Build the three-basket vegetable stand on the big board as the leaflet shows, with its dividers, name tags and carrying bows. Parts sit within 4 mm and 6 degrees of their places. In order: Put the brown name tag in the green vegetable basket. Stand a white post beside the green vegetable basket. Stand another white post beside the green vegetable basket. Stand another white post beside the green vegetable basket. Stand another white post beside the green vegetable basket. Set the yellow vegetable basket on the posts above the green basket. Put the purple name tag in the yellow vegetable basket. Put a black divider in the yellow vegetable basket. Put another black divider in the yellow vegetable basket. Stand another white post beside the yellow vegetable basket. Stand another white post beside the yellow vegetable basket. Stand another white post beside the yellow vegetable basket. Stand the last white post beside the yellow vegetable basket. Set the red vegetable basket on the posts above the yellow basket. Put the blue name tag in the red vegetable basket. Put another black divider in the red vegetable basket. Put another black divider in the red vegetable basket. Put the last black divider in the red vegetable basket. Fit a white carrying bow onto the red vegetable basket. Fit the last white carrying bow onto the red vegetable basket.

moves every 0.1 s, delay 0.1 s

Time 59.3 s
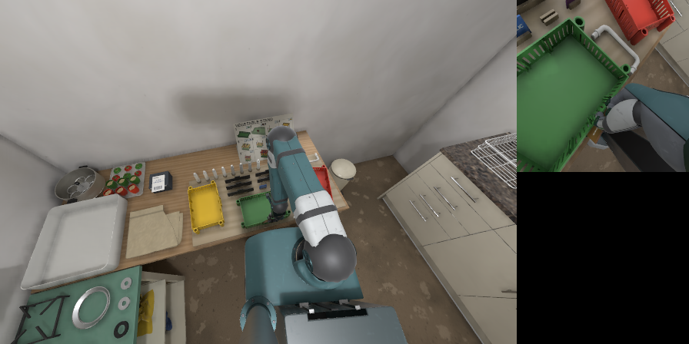C558 R516751327442580485578560517000t523554615i521542564m505540612e519606346 E496558

Rm499506501
Rm500501501
Rm501495501
Rm501493500
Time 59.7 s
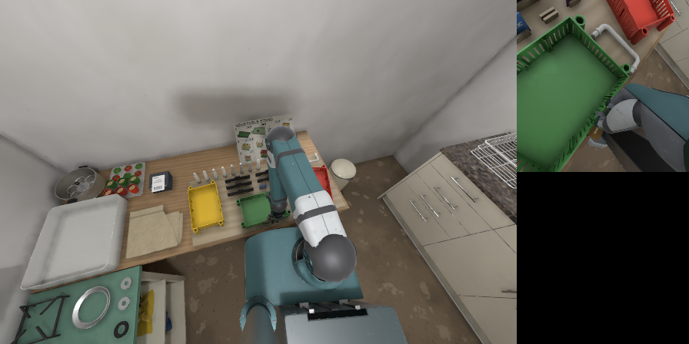C558 R515751327442580484578560516000t522555614i521542564m504547612e519605346 E496558

Rm501493499
Rm501492498
R499503499500501500500m501493496
R499502500m500496495
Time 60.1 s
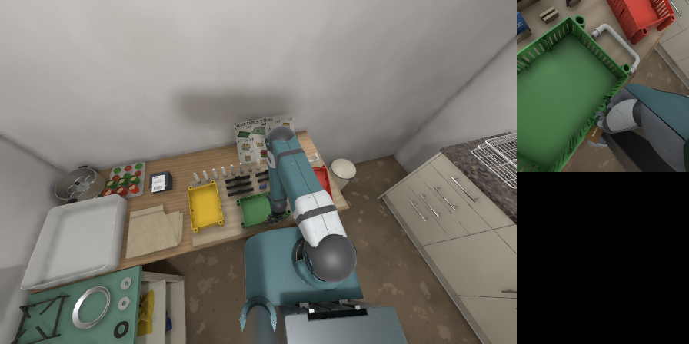C558 R515751327442580484578560516000t522555614i521542564m505540613e519605346 E496558

R499501500499501500500m499502498
R500500501499501500500m500507501
R500500501500501500500
Rm500502501
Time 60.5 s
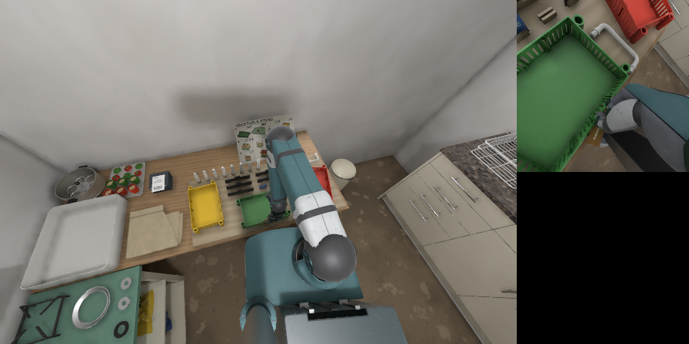C558 R516750327442580484579560514000t522555615i521542564m505540611e519605346 E496558

Rm500501502
Rm500501503
Rt503498501
Rt508498501
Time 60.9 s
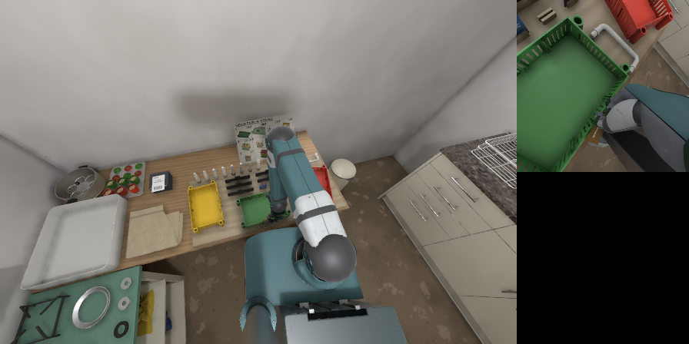C558 R516751327442580485579560514000t522554615i521542564m505542613e519605346 E496558

Rm500500499
Rt507499500m500499498
Rt506500499
Rt505500499
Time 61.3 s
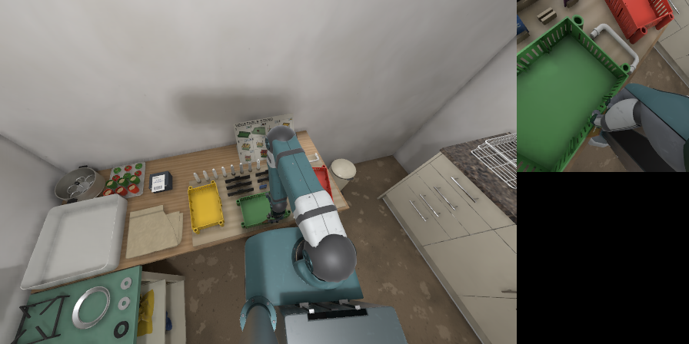C558 R516751327442580485579560514000t531552616i521542564m505542613e519605346 E496558

hold
Rt501500500
hold
Rm500499499
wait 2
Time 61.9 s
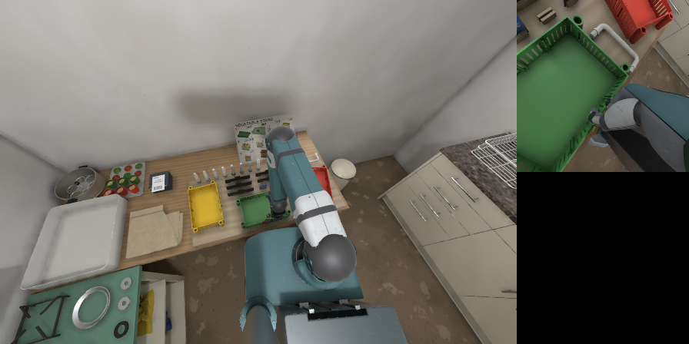C558 R516751327442580485579560514000t535553615i521542564m505541612e519605346 E496558

R497500498
R495500497m500500501
R493500498
R493500500
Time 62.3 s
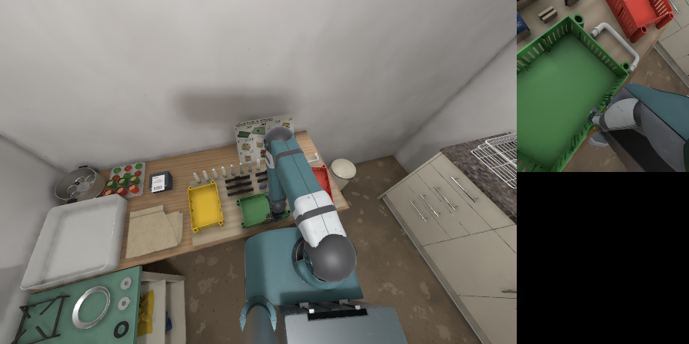C558 R514751326442580485579560514000t535553615i521542564m505541611e517605345 E496558

hold
hold
hold
hold
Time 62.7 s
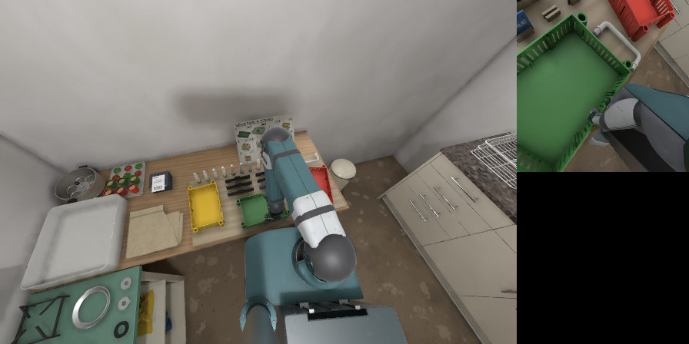C558 R513751326442580485579560514000t535553615i521542564m505541612e515605344 E496558

Rt489501501
Rt488501501
Rt489501500
Rt490501499m500501500
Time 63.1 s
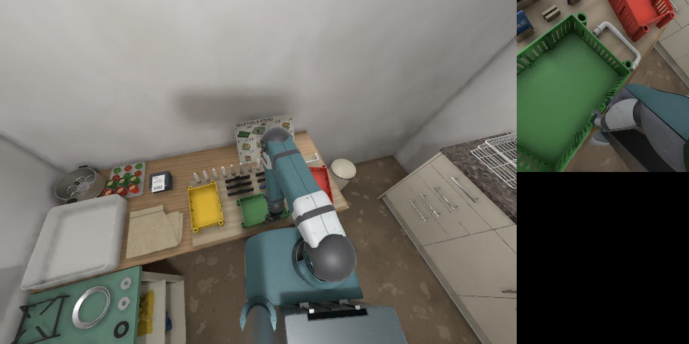C558 R513751326442580485579560514000t527553616i521542564m505541612e515605344 E496558

Rt491502499m500501499
hold
R500499500t491502499m500501499
Rm500501500
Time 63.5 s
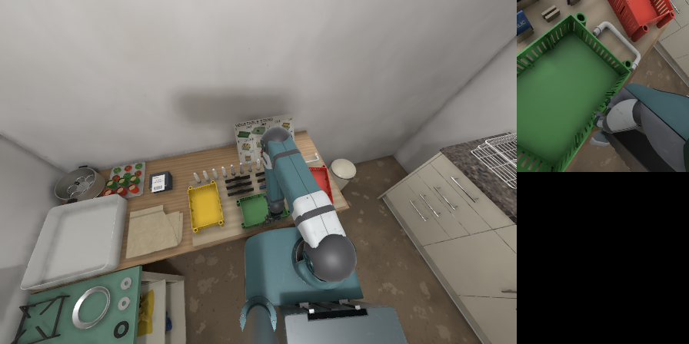C558 R513751326442580485579560514000t523554616i521542564m505542611e515605344 E496558

Rm500500501
Rm500499502
hold
R500500500
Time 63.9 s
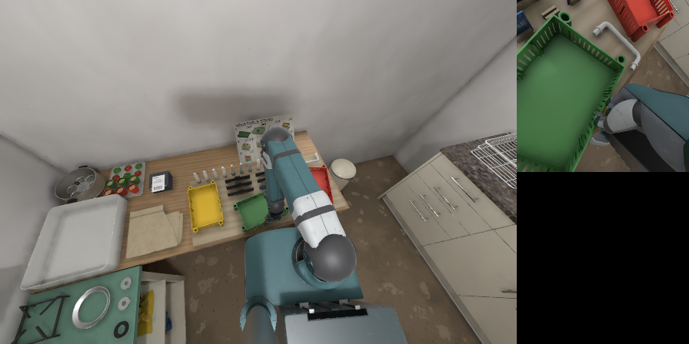C558 R513751326442580485579560514000t522553617i521542564m505541612e515605344 E496558

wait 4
R500499500
R500496500
R500492500
R500490500
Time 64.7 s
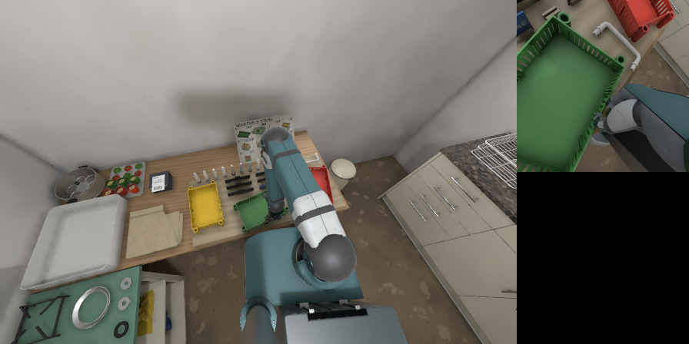C558 R513750326442580485579560514000t522553617i521542564m505541612e515603344 E496558

R500490500
R500488500
R500486500
R500486500
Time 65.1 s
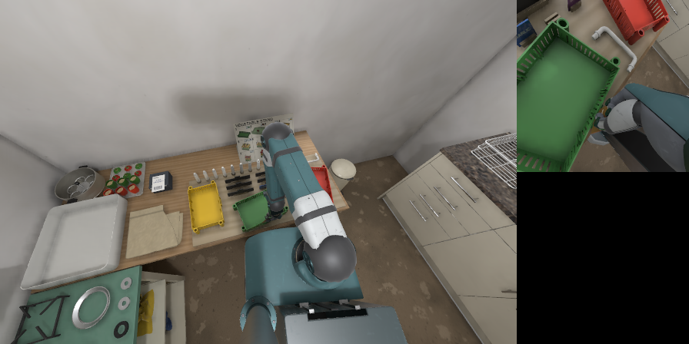C558 R512745326442580485579560514000t521553617i521542564m505541612e515598343 E496558

R500488499
R500492500
hold
hold
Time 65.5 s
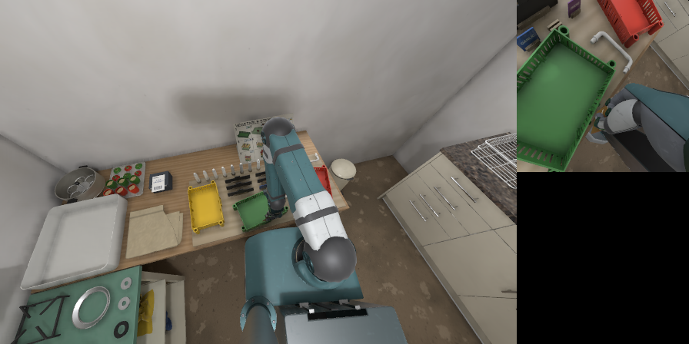C558 R512740326442580485579560514000t521553617i521542564m505541612e515594343 E496558

hold
hold
R499496505
R498494511
R497495516
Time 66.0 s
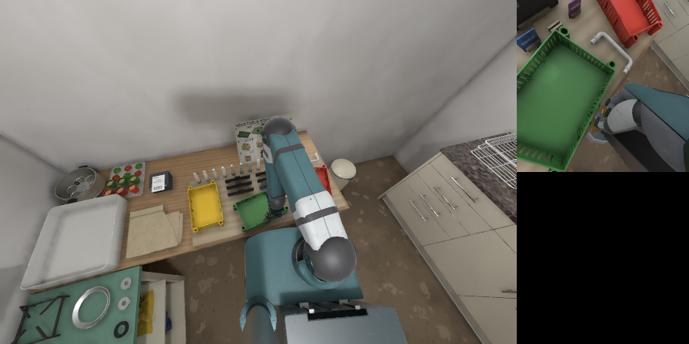C558 R512740327442580485579560514000t521553617i521542564m505541612e515594343 E496558

R496499520
R495506519
R494511517
R493514515
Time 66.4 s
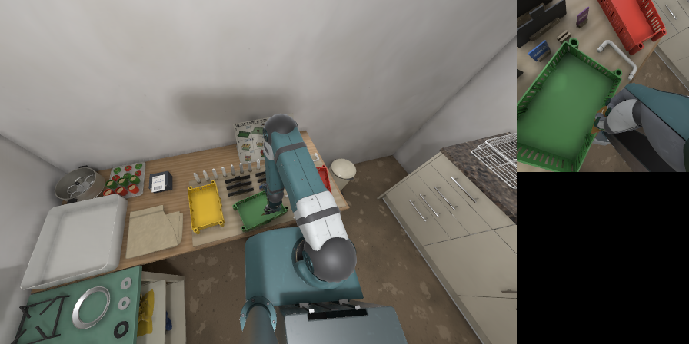C558 R511740335442580485579560514000t521553617i521542564m505541612e516592343 E496558

R494515512
R496517508
R498518504
R499517501
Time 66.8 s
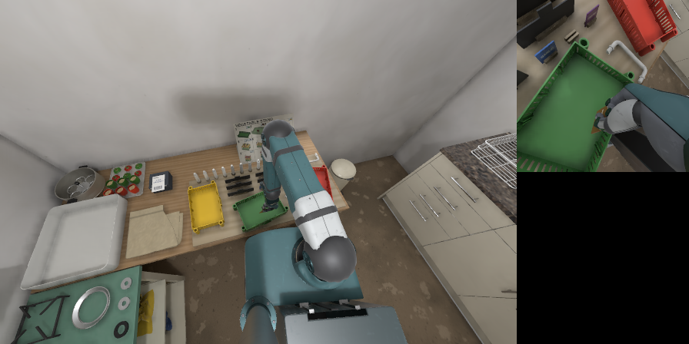C558 R508747340442580485579560514000t521553617i521542564m505541612e515601344 E496558

R499515501
R500512500
R500509499
R498507499
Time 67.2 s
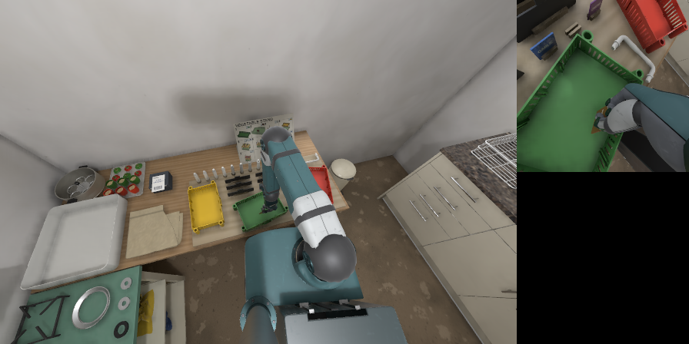C558 R508753340442580485579560514000t521553617i521542564m505541612e515606344 E496558

R496506499
R495506497
R494507497
R493507497
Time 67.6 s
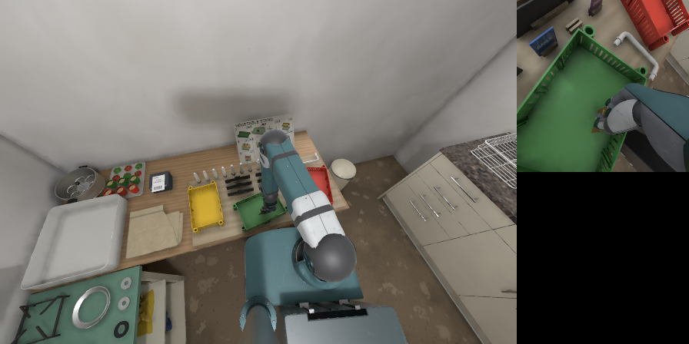C558 R506755340442580485579560514000t521552617i521542564m504539611e512608344 E496558

R494507497500500500500m501503501
R496507498m501505501
Ri500501501m501507502
R501502498i500501501m500508503
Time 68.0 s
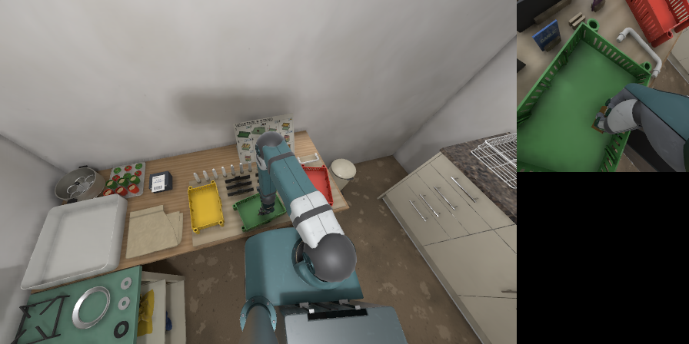C558 R504757339442580485579560514000t521554616i521542563m505540611e511609343 E496558

Rm500508504
Rm500506505
R501501500
hold
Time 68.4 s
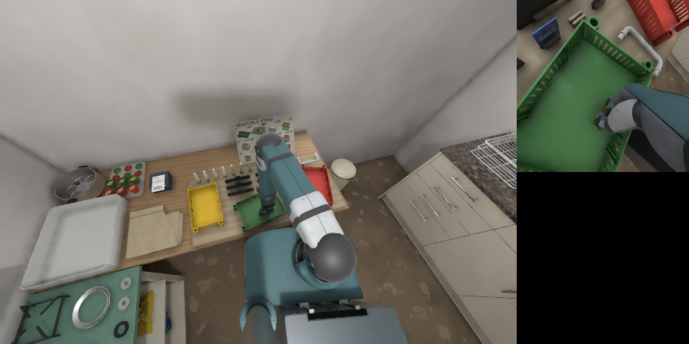C558 R504757339442580485579560514000t520556615i521543564m505545613e510610343 E496558

hold
Rt506497501i500499499m500493497
Rm501492497
Rm501492496
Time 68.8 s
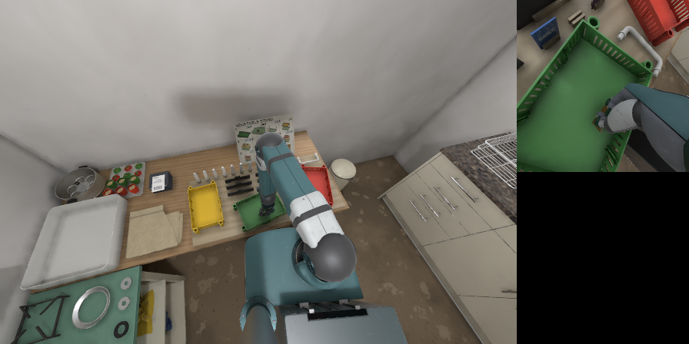C558 R504757339442580485579560514000t523555615i521542564m505542613e510610343 E496558

Rt506499500
Rt503500500m500501500
Rt501500500m499504502
Rt498500500
